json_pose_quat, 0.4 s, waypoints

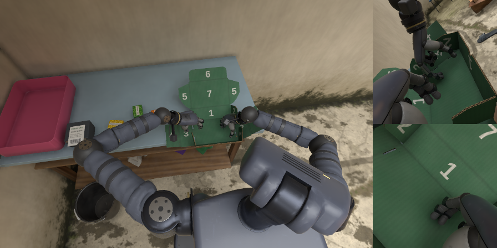R 512 -72 25, -25 4 -97, 91 36 -22, 62, tips 16 8 124, 24 86 125, 6 84 124, -10 41 66, -21 39 59. L 494 112 101, 15 -15 -98, -19 96 -18, 47, tips 15 -16 124, 24 -78 125, 6 -78 126, -10 -40 66, -21 -39 60. Base. Camera -15 152 972, 52 -1 -85, -5 -100 -2
{"right": {"position": [0.512, -0.072, 0.025], "rotation": [0.115, -0.565, -0.816, 0.053], "gripper": 0.062, "thumb": [0.016, 0.008, 0.124], "index": [0.024, 0.086, 0.125], "middle": [0.006, 0.084, 0.124], "ring": [-0.010, 0.041, 0.066], "little": [-0.021, 0.039, 0.059]}, "left": {"position": [0.494, 0.112, 0.101], "rotation": [0.065, -0.104, 0.989, -0.083], "gripper": 0.047, "thumb": [0.015, -0.016, 0.124], "index": [0.024, -0.078, 0.125], "middle": [0.006, -0.078, 0.126], "ring": [-0.010, -0.040, 0.066], "little": [-0.021, -0.039, 0.060]}, "base": [0.000, 0.000, 0.000]}

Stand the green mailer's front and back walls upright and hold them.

{"right": {"position": [0.512, -0.072, 0.014], "rotation": [0.126, -0.563, -0.815, 0.059], "gripper": 0.074, "thumb": [0.016, 0.010, 0.124], "middle": [0.007, 0.108, 0.126], "ring": [-0.010, 0.040, 0.066]}, "left": {"position": [0.468, 0.111, 0.103], "rotation": [0.071, -0.100, 0.992, -0.028], "middle": [0.007, -0.078, 0.125]}}
